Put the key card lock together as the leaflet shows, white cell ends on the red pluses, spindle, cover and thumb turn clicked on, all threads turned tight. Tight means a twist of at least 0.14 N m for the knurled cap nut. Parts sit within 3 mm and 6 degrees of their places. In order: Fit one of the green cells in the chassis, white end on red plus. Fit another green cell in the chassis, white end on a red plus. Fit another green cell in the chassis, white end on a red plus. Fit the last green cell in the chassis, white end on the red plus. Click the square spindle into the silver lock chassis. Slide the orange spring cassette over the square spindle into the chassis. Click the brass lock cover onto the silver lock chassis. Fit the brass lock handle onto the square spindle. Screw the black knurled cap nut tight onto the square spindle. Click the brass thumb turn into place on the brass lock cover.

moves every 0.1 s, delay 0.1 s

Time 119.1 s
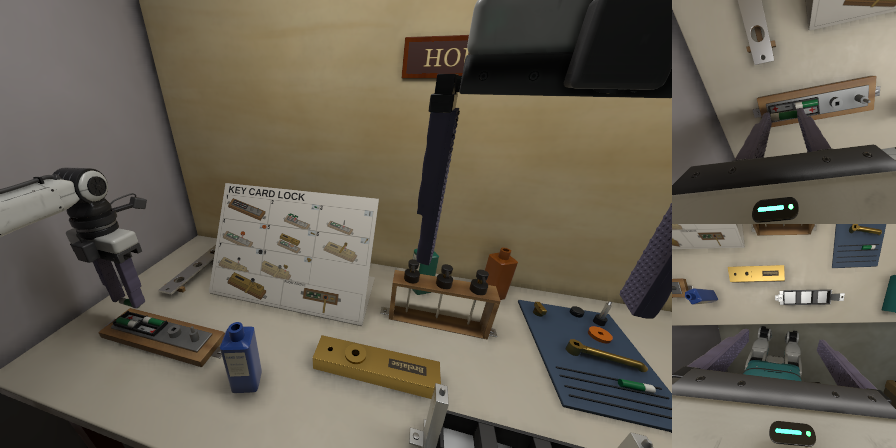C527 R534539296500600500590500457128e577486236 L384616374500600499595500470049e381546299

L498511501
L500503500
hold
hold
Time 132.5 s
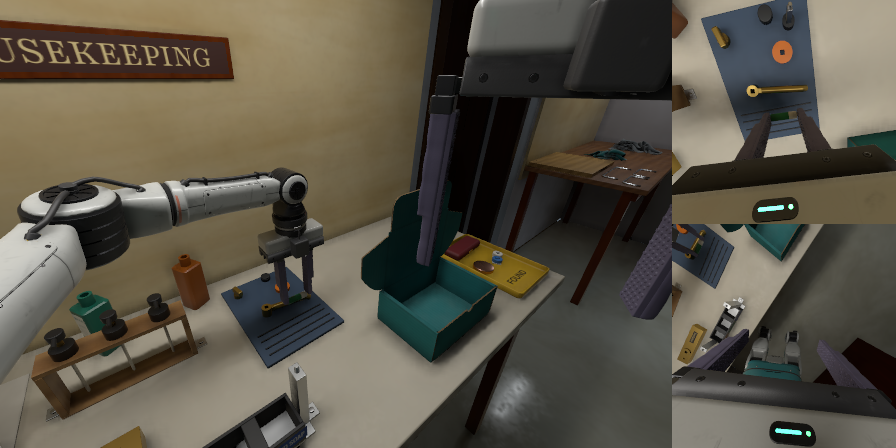C527 R534539296500600500590500457128e577486236 L475615380500600501582499557049e424543326

L467464495499508500500
L466465494499508501500
L465466494500509501500
L466466494500509500500
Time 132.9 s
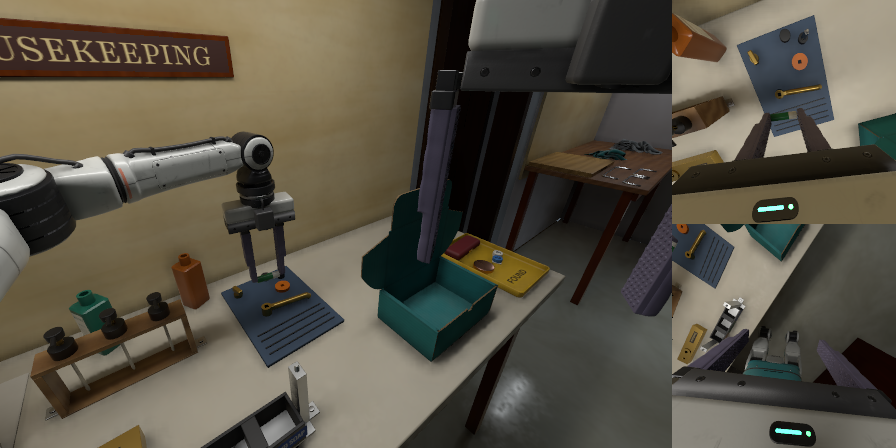C527 R534538296500600500590500457128e577486236 L460598378500600500589500546049e413536321

L467468495499508500500
L471471496499507501500
L478478497500506501500
L485486497500504501500
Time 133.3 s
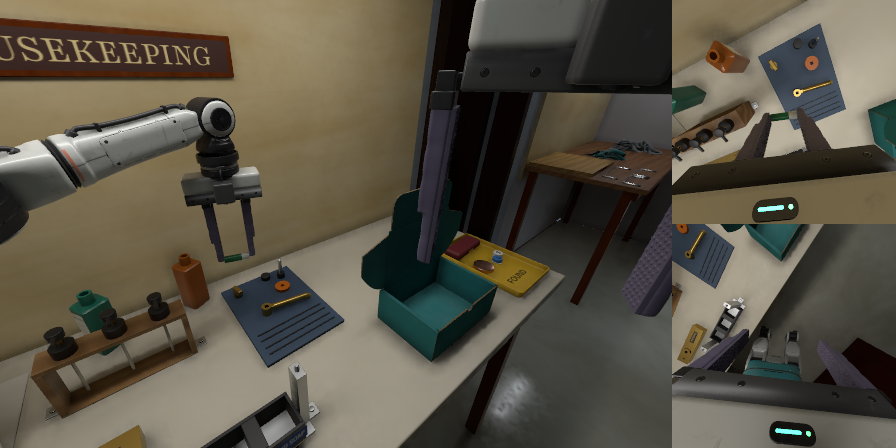C527 R534538296500600500590500457128e577486236 L447585376500600500594500535049e404533316

L493493499
L498498500
hold
hold
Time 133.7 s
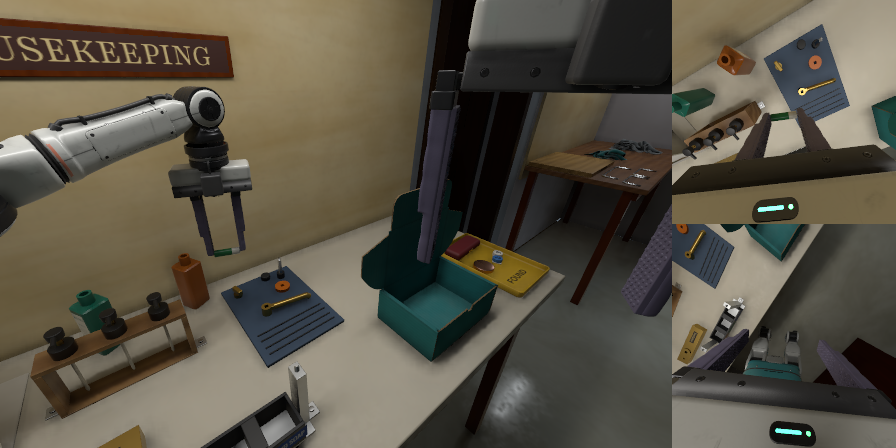C527 R534538296500600500590500457128e577486236 L444582375500600500595501532049e402532315

B499500501
B495500507
B488500518
B478499531
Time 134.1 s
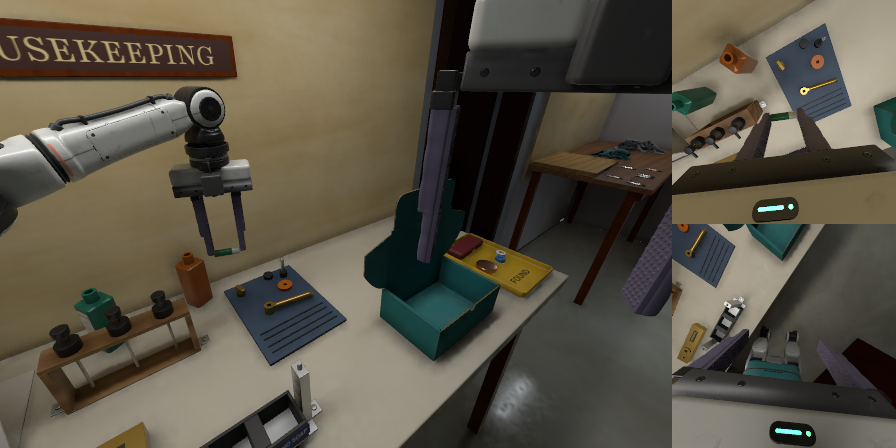C527 R534538296500600500590500457128e577486236 L444582375499600500595501532049e403532316

L497499499e498497498 B469499543
R498499498 L497499498 B462498553
B456498561
R499500500 L499500499 B452497568
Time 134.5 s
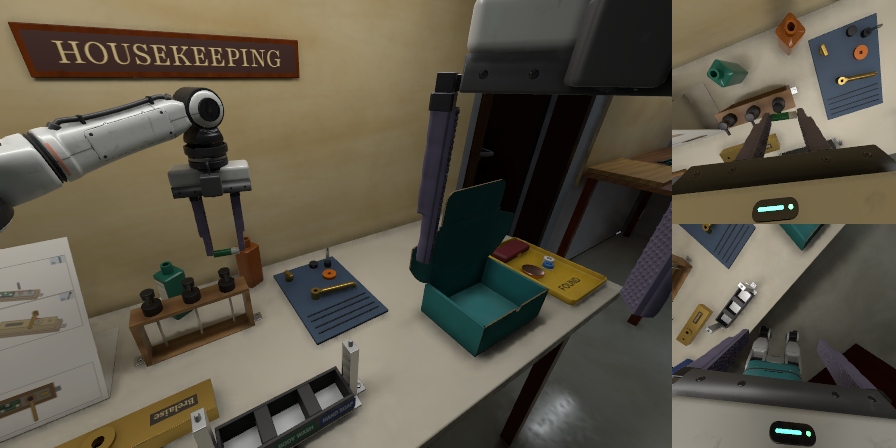C527 R534539296500600500590500457128e579486236 L443583375500600500595500533049e405531319

B449497573
B447496576
B447496576
B448496573
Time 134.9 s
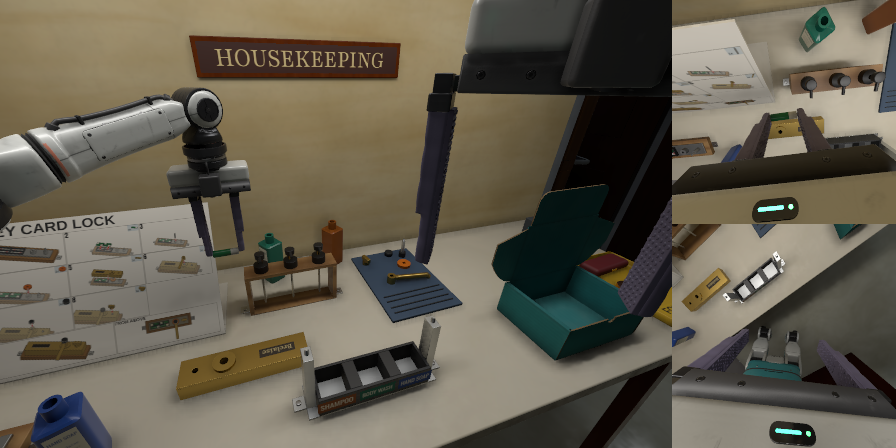C527 R533539296500600500590500457128e579486237 L443583375500600500595500533049e406531320

B452497568
B457497562
B463498554
B469499544
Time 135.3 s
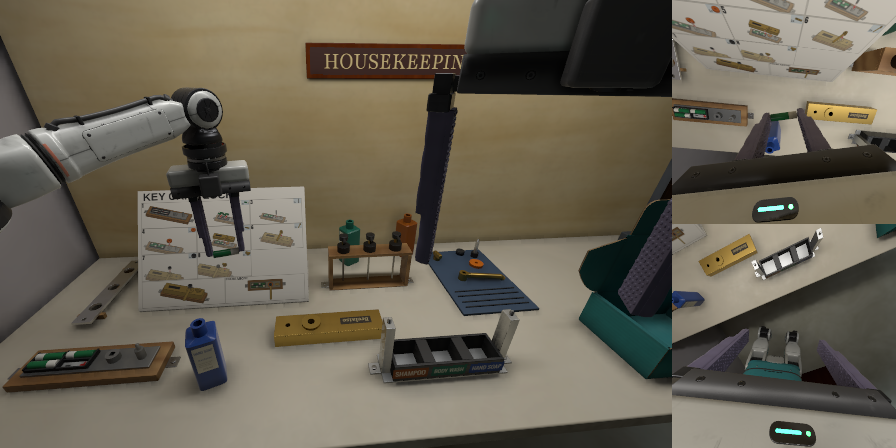C527 R533539296500600500590500457128e579486237 L443583375500600500595500533049e405531319

L502500501 B477499532
B486500519
R503501501
L502501501
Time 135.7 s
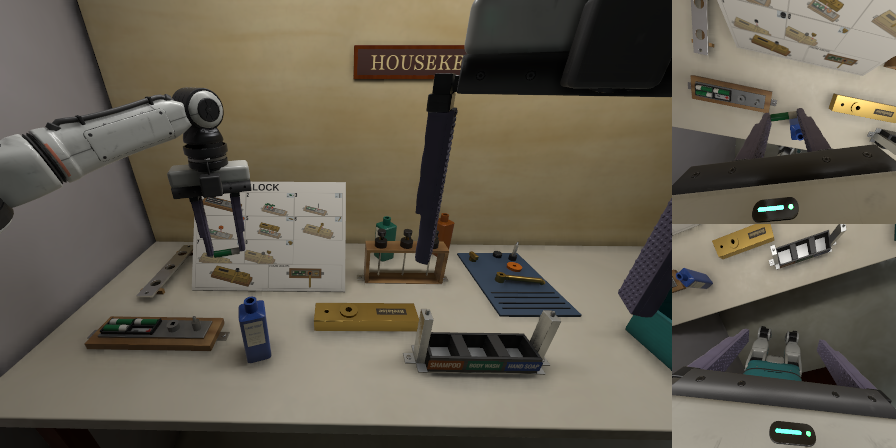C527 R533539296500600500590500457128e577486237 L444582375500600500595500533049e402531316

hold
hold
hold
hold
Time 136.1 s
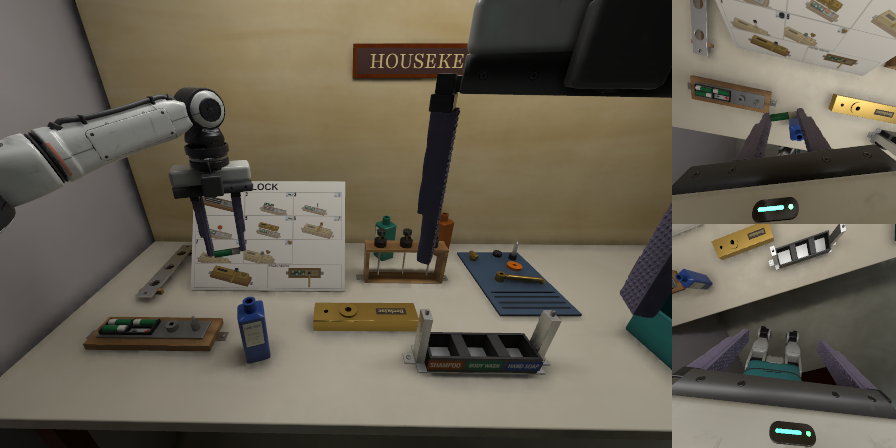C527 R534539296500600500590500457128e577486237 L444583375499600500595501533049e402531315

R500500500
hold
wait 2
L495492499500501500500
L488487498500502500500
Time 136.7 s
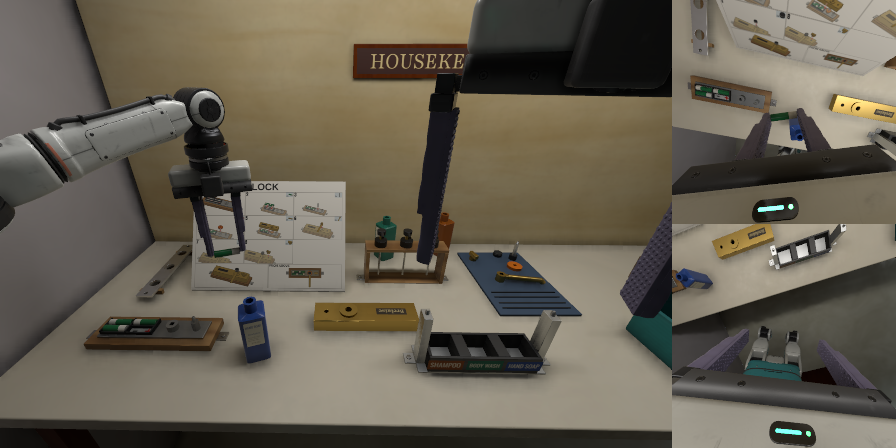C527 R534539296500600500590500457128e577486236 L444583375500600500595500533049e402531315

L474498495500505500500
L461515492500508500500
L456525491500508500500
L457528492500508500500
